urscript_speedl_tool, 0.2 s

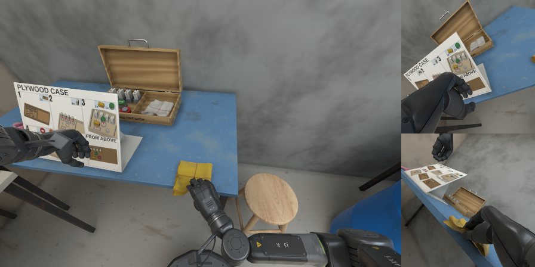R -33 547 249, -37 67 64, -33 -74 58, 0, tips 15 40 126, 21 54 127, 4 55 127, -13 48 122, -28 49 109. L -342 385 265, 0 100 0, 8 0 -100, 17, tips 15 -31 124, 21 -63 125, 4 -62 125, -13 -63 122, -28 -65 109. Base. Head 0 42. Camera 561, 0 72 69, 100 0 0

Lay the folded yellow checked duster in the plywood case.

speedl(in_tool([0.000, 0.000, 0.000, 0.00, 0.00, 0.00]), a=5) # right
rq_move(255) # right
set_thumb([0.002, 0.012, -0.007]) # right
set_index([0.000, -0.005, -0.005]) # right
set_middle([0.000, 0.000, 0.000]) # right
set_ring([0.000, 0.000, 0.000]) # right
set_little([0.000, 0.000, 0.000]) # right
speedl(in_tool([0.000, 0.000, 0.000, 0.00, 0.00, 0.00]), a=5) # left
rq_move(210) # left
set_thumb([0.000, 0.000, 0.000]) # left
set_index([0.000, 0.000, 0.000]) # left
set_middle([0.000, 0.000, 0.000]) # left
set_ring([0.000, 0.000, 0.000]) # left
set_little([0.000, 0.000, 0.000]) # left
set_base([0.000, 0.000, 0.00])
set_head([0.00, 0.00])
